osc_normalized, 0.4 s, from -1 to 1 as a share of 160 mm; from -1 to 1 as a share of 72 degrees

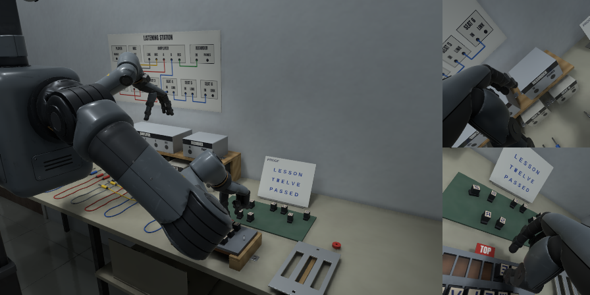R 492 -257 97, 0 -1 -100, 97 -24 0, 14, tips 17 25 123, 25 67 125, 6 44 74, -13 40 65. L 583 168 346, 0 0 -100, -100 0 0, 96, tips 17 13 122, 29 -106 123, 6 -107 125, -18 -107 121. Base. Camera -225 -776 607, 75 59 -31, 61 -79 -1

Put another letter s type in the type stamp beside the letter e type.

[0.446, 0.039, -0.069, -0.020, -0.031, 0.007, 0.70, 0.000, 0.000, 0.000, 0.000, 0.000, 0.000, 0.000, 0.000, 0.000, 0.000, 0.000, 0.000, 0.000, 0.000, 0.000, 0.000, 0.000, 0.000, -1.00, 0.000, 0.000, 0.000, 0.000, 0.000, 0.000, 0.000, 0.000, 0.000, 0.000, 0.000, 0.000, 0.000, 0.000, 0.000]
